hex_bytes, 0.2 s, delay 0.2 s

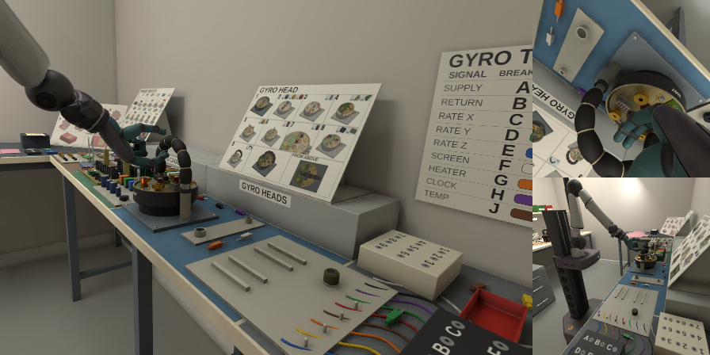R -249 91 721, 70 -5 71, 3 100 4, 40, tips 15 19 124, 23 74 125, 6 74 125, -10 40 66, -21 39 59. Base. Camera 1081, 1 21 98, 100 -7 0

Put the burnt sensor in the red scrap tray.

8CE7C47F5724A2AA0B940800800800800800800800800800800800800800800800800800800
